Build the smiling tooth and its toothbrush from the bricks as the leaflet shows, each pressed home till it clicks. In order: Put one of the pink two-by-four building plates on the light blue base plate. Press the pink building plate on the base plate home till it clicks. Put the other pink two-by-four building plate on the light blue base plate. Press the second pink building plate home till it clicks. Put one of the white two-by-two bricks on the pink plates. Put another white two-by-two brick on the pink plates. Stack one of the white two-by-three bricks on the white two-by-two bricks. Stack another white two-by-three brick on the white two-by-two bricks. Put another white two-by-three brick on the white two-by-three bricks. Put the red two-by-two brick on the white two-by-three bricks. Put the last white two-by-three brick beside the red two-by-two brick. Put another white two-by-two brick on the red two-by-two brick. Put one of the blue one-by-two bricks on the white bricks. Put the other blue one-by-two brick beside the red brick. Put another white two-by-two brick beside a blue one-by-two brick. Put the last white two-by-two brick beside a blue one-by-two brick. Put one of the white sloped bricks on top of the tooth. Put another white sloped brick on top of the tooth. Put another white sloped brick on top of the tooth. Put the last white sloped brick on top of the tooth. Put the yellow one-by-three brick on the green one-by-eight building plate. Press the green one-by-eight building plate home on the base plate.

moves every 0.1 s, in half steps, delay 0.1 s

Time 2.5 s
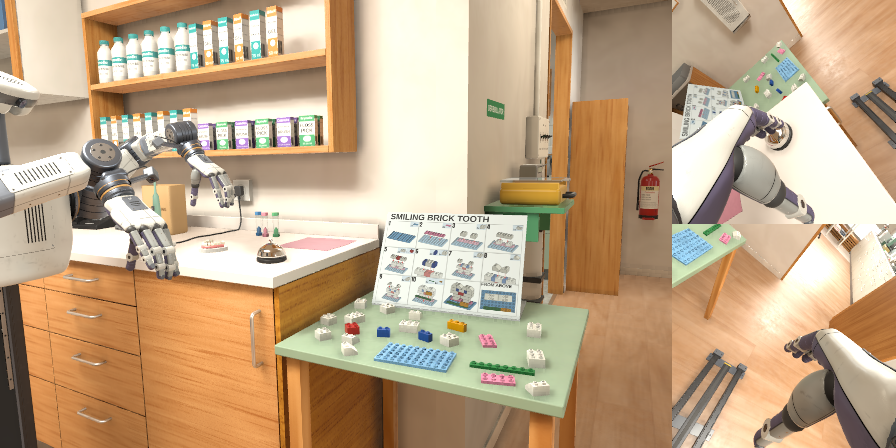C508 R413549471500600500586500449096t515488623i521606624m504606625r487607622l472604602e337522424 L409530591500600500414500551096t515512623i521394624m504394625r487393622l472396602e330495660

hold
R500496500 L500496500
R500482500e500482500 L500482500e500482500
R500464500e500464500 L500466500e500464500
R500448500e500450500 L500450500e500450500
R500442500e502446501 L498440499e503450500
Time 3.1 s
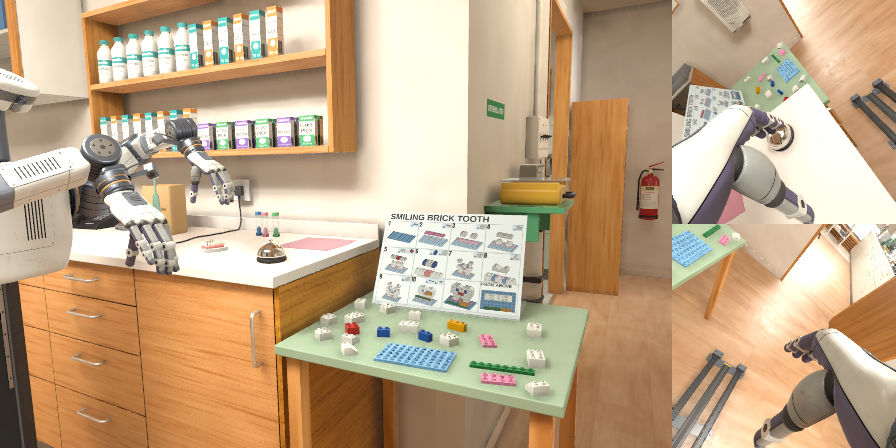C508 R413546471500600500586500449096t515488623i521606624m504606625r487607622l472604602e337519424 L409527591500600500414500551096t515512623i521394624m504394625r487393622l472396602e330492660

R500446500e500448500 L500444500e503452500
R500450500e500450500 L500450500e500452500
R500454500e500452500 L502454501e500452500
R500450500e500452500 L500450500e500452500
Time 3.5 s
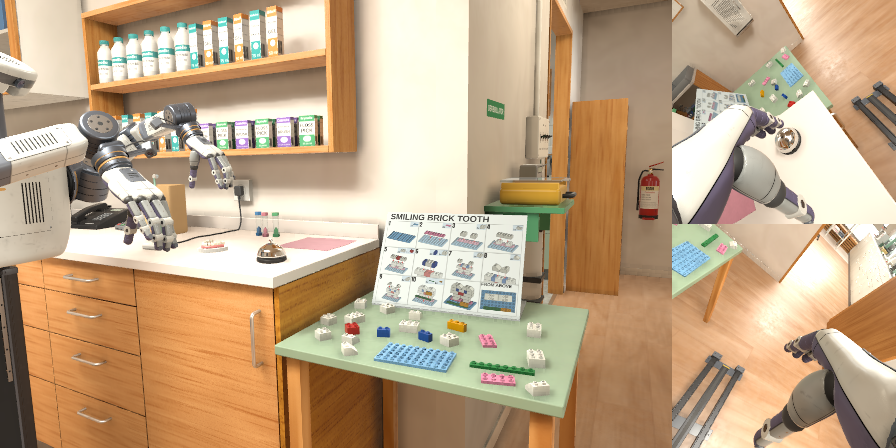C508 R413536471500600500586500449096t515488623i521606624m504606625r487607622l472604602e337509424 L409516591500600500414500551096t515512623i521394624m504394625r487393622l472396602e331482660

R500454500e500454500 L500454500e500454500
R500464500e498460499 L500464500e497456500
R500482500e498474499 L500482500e497468500
hold
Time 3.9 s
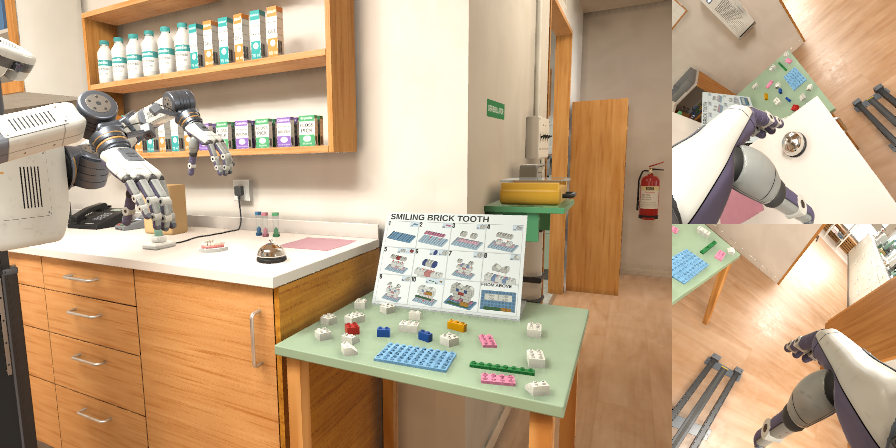C508 R413527471500600500586500449096t515488623i521606624m504606625r487607622l472604602e337500424 L409508591500600500414500551096t515512623i521394624m504394625r487393622l472396602e330473660

hold
hold
hold
L500498500
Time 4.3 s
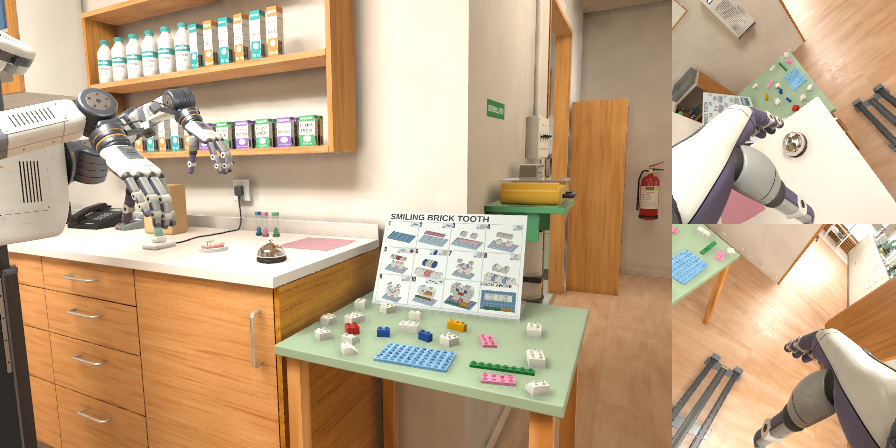C508 R413526471500600500586500449096t515488623i521606624m504606625r487607622l472604602e337499424 L409507591500600500414500551096t515512623i521394624m504394625r487393622l472396602e330471660

hold
R499500504503500500500
R500504510511502498500
R500510520521504498500e495510494
R499514527530504497500e490508490
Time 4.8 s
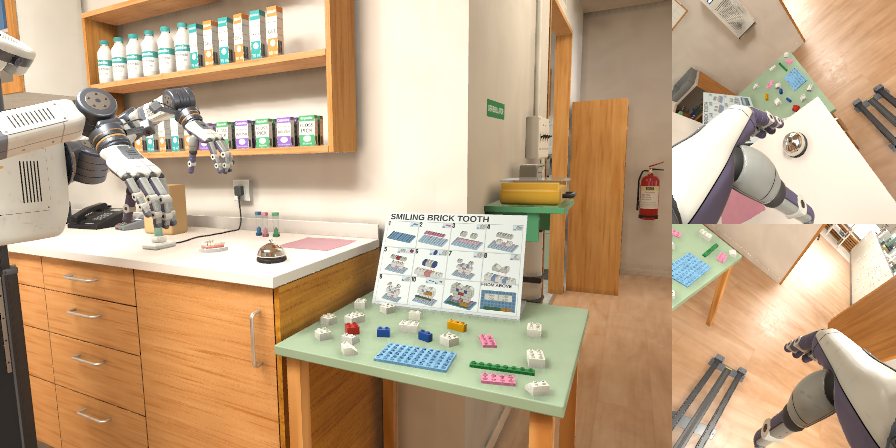C508 R413527473501600504586502449096t515488623i521606624m504606625r487607622l472604602e337499423 L409507591500600500414500551096t515512623i521394624m504394625r487393622l472396602e330471660

R498514536540506497500e488508489
R495514546548510499500e485518486
R493510555560514500500e482522484
R491504561569518502500e477522480
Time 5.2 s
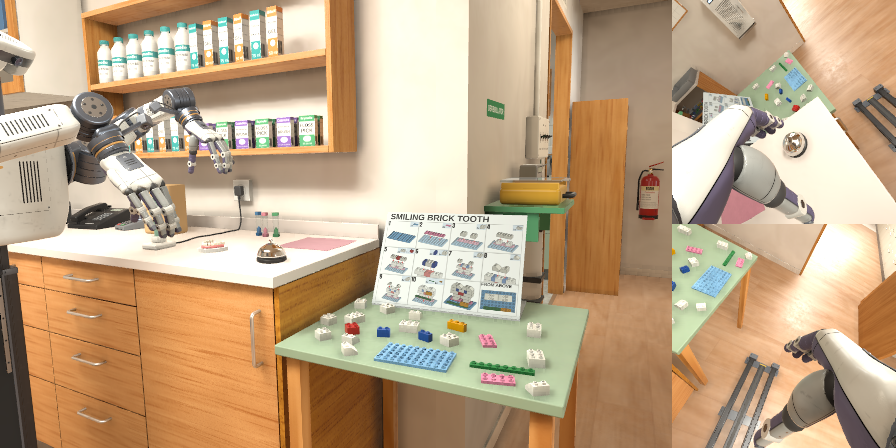C508 R412529481502595531583515447096t515488623i521606624m504606625r487607622l472604602e335502421 L409507591500600500414500551096t515512623i521394624m504394625r487393622l472396602e330471660

R488494566580522508500e476528482
R484482568589526512500e471530478
R483468570597530518500e470534480
R481456568603532523500e465532476
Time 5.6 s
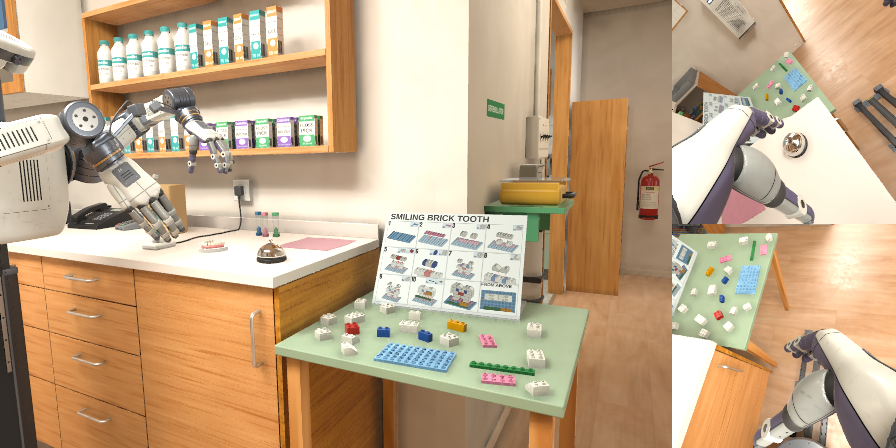C508 R410527496506566575573547451096t515488623i521606624m504606625r487607622l472604602e331506418 L409507591500600500414500551096t515512623i521394624m504394625r487393622l472396602e330471660

R481436566608530529500e467534480
R480424553612530534500e466534482
R485412536617530541500e465538483
R492406514621530549500e462538484
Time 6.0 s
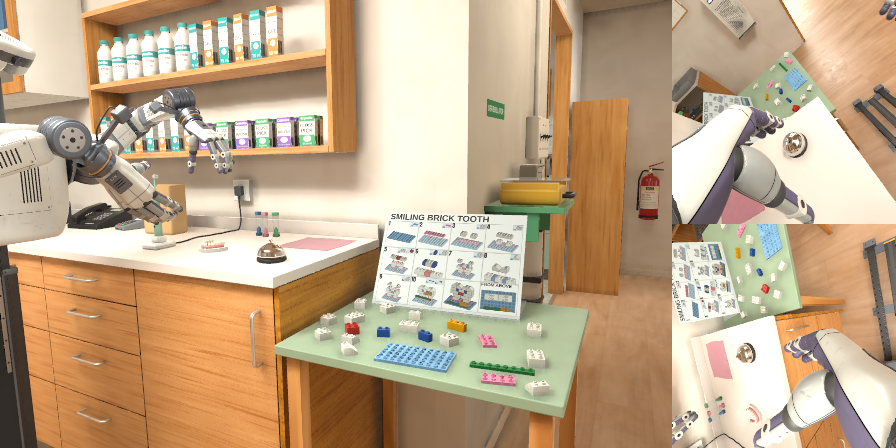C508 R407512509518504598552584487096t515488623i521606624m504606625r487607622l472604602e325513414 L409507591500600500414500551096t515512623i521394624m504394625r487393622l472396602e330471660

R500404487623530556500e461540485
R510410460626532562500e461536485
R517424435628532566500e458536486
R525444411630530570500e457536487
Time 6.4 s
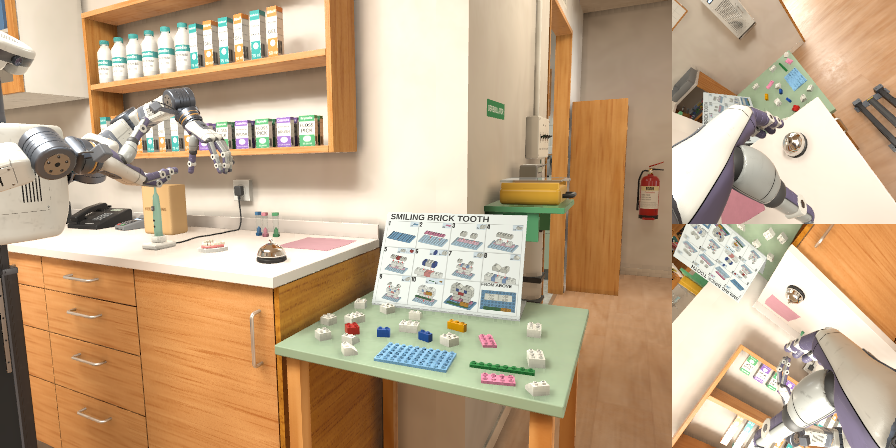C508 R409492504548445568522583552096t515488623i521606624m504606625r487607622l472604602e318519411 L409507591500600500414500551096t515512623i521394624m504394625r487393622l472396602e330471660

R530468390633530573500
R533496377633528576500
R530528370632530574500
R522558371629530572500
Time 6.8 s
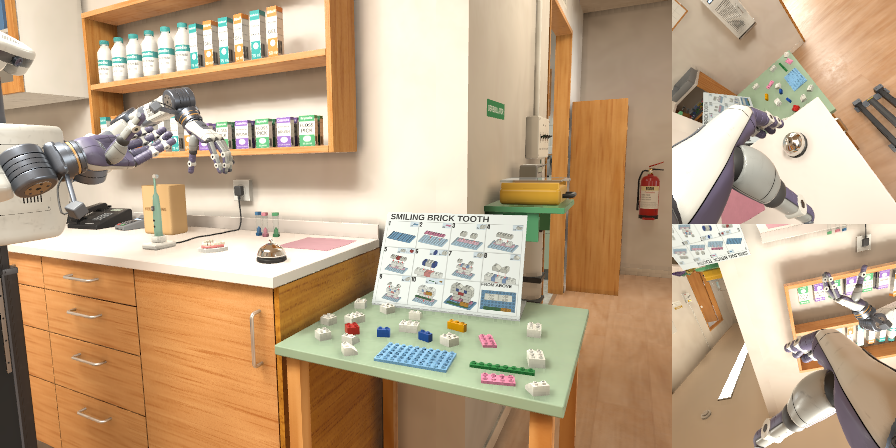C508 R416487481585448502510520597096t515488623i521606624m504606625r487607622l472604602e309525409 L409507591500600500414500551096t515512623i521394624m504394625r487393622l472396602e330471660

R511586376627534571500
R500608384621536569500e454528495
R484626395618538566500e454520495
R470636404609542562500e455518496
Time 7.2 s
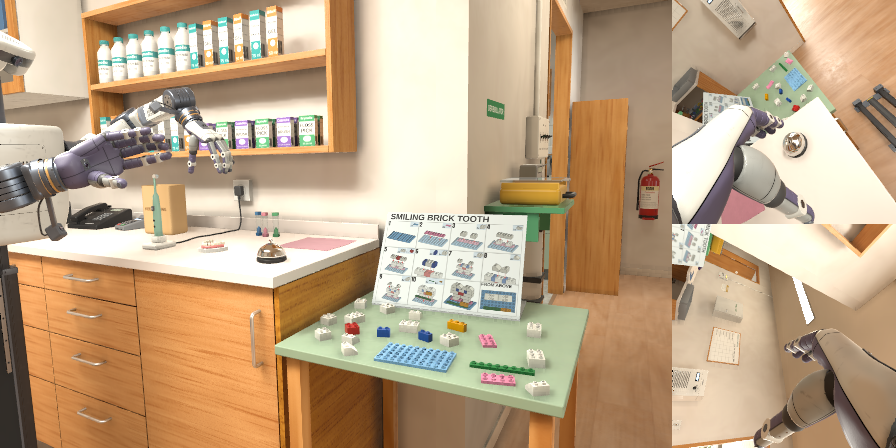C508 R418506456592510461538453580096t515488623i521606624m504606625r487607622l472604602e301531408 L409507591500600500414500551096t515512623i521394624m504394625r487393622l472396602e330471660

R454646408603550560500e452520497
R440652410594556558500e452524501
R427648415586560552500e449524501
R417640427574560548500e450520503
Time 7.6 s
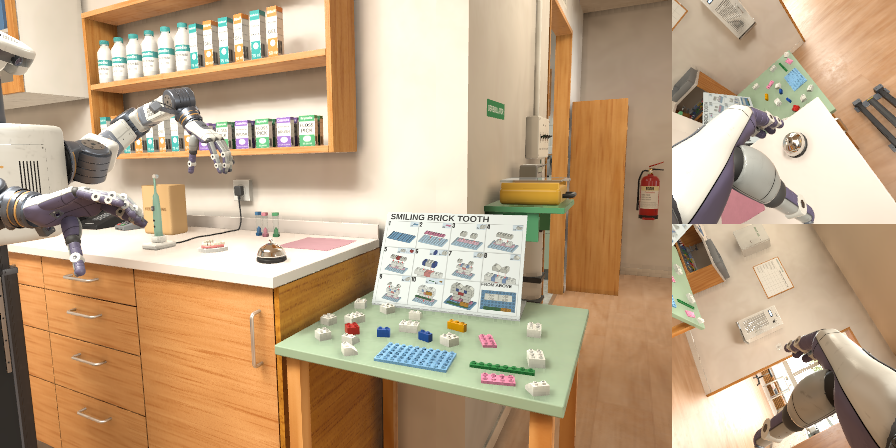C508 R408537438562569463578441521096t515488623i521606624m504606625r487607622l472604602e291535407 L409507591500600500414500551096t515512623i521394624m504394625r487393622l472396602e330471660

R410626440562558544500e453516502
R408610453554556541500e459510501
R409596464545552537500e463510502
R416580474537548533500
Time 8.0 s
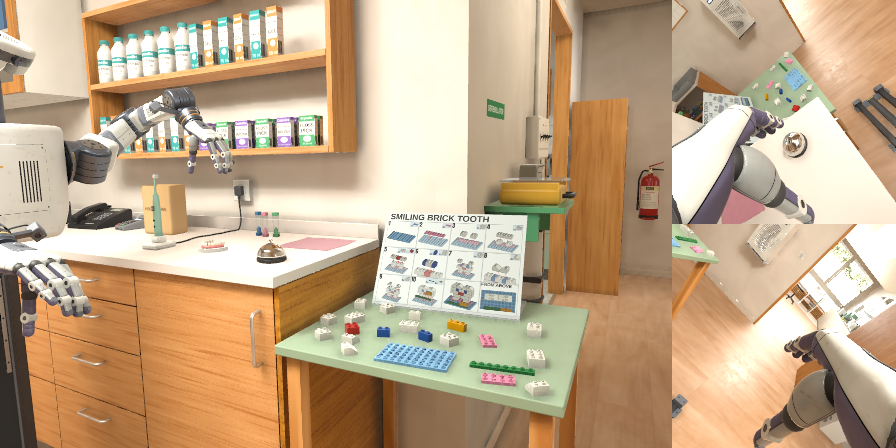C508 R389561427527594480589468468096t515488623i521606624m504606625r487607622l472604602e282538407 L409507591500600500414500551096t515512623i521394624m504394625r487393622l472396602e330471660

R424566481531540529500
R435552486524534525500
R446540492517528520500
R461528495514520515500
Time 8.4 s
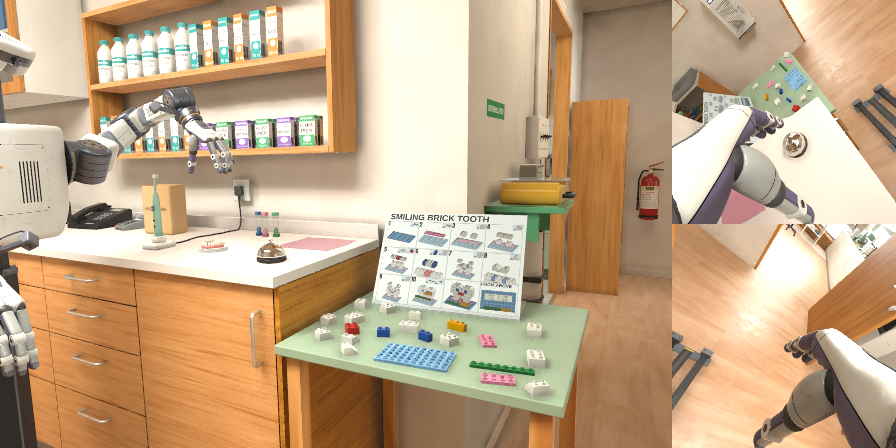C508 R374574425506600495581492442096t515488623i521606624m504606625r487607622l472604602e276539408 L409507591500600500414500551096t515512623i521394624m504394625r487393622l472396602e330471660

R474518498508512509500
R487508498504506505500
hold
hold
